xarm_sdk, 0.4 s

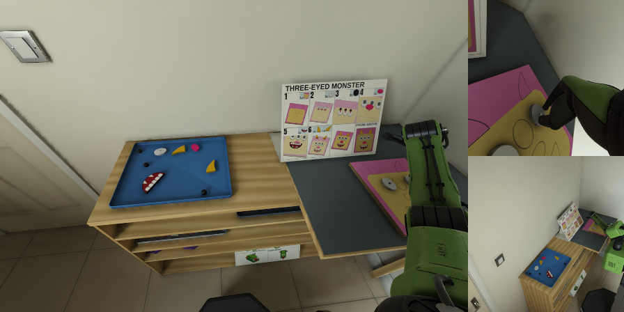R 439 -698 45, -33 -8 -94, 24 -97 0, 5, tips 15 32 125, 16 61 126, 6 44 75, -10 40 65. Base. Head -7 46. Camera 130 -10 550, 69 -8 -72, -12 -99 0
arm.set_servo_cartesian([438.8, -697.9, 45.2, 179.8, 19.9, 13.8])
arm.set_gripper_position(47)
arm.move_thumb(14.9, 32.1, 124.5)
arm.move_index(15.5, 61.2, 125.6)
arm.move_middle(6.4, 43.5, 74.6)
arm.move_ring(-10.4, 40.2, 65.4)
base.move(0.0, 0.0, 0.0)
head.move(-6.7, 45.8)

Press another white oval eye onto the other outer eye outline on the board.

arm.set_servo_cartesian([436.8, -699.3, 32.5, 179.9, 19.9, 13.8])
arm.move_thumb(15.0, 32.2, 124.5)
arm.move_index(15.1, 61.9, 125.9)
arm.move_middle(5.6, 43.5, 74.1)
arm.move_ring(-10.4, 40.2, 65.5)
